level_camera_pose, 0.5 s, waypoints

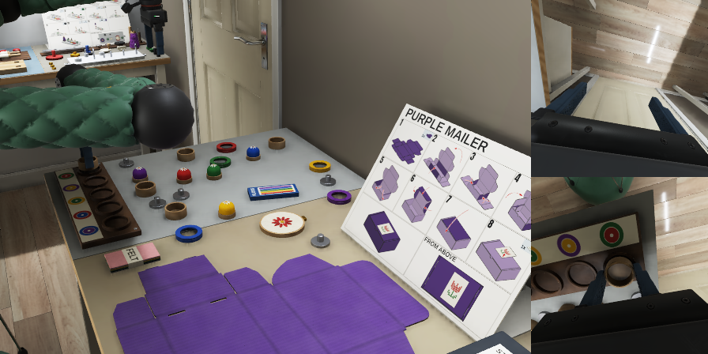R -475 597 1379, 0 100 0, -44 0 90, 49. L -364 414 1862, 0 100 0, -44 0 90, 110. Base. Camera 647, -1 43 90, 100 1 0
R381649595500600500456500590049 L409604716500600500456500590110 B500500500

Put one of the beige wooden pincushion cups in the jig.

R381653595500600500456500590039
